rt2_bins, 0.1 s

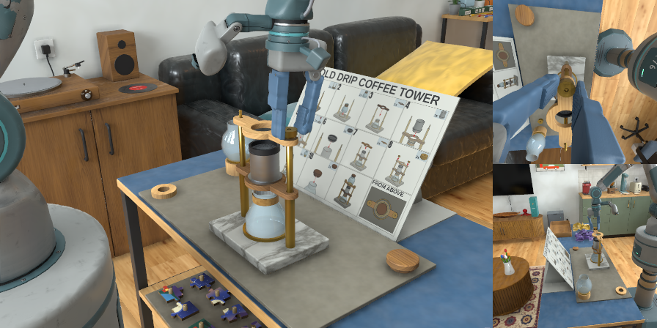R 491 26 260, -9 1 -100, -98 18 9, 26. Base. Camera 44 -644 542, 45 80 -39, 86 -50 -4

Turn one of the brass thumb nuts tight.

0 130 130 128 128 128 82 198 128 128 128
